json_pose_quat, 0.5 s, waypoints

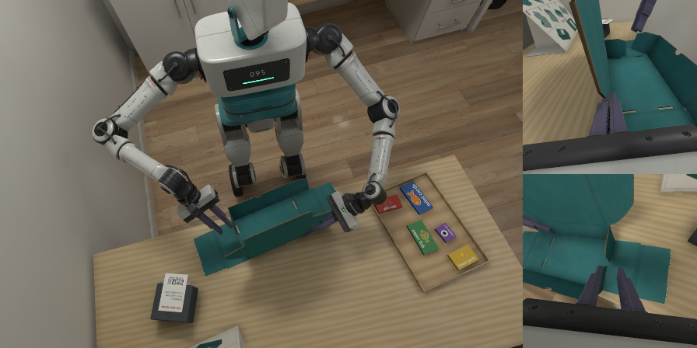R 513 -205 92, 37 40 -84, 30 -91 -29, 30. L 572 73 42, 17 -85 -50, -98 -22 4, 2. Base. Camera 865 -61 1174, -43 1 -90, 18 98 -7
{"right": {"position": [0.513, -0.205, 0.092], "rotation": [0.181, -0.952, -0.115, -0.218], "gripper": 0.030}, "left": {"position": [0.572, 0.073, 0.042], "rotation": [0.326, 0.682, -0.534, 0.379], "gripper": 0.002}, "base": [0.000, 0.000, 0.000]}

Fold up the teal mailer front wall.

{"right": {"position": [0.546, -0.208, 0.108], "rotation": [0.083, -0.917, -0.155, -0.357]}, "left": {"position": [0.573, 0.051, 0.040], "rotation": [0.302, 0.711, -0.494, 0.398], "gripper": 0.000}}
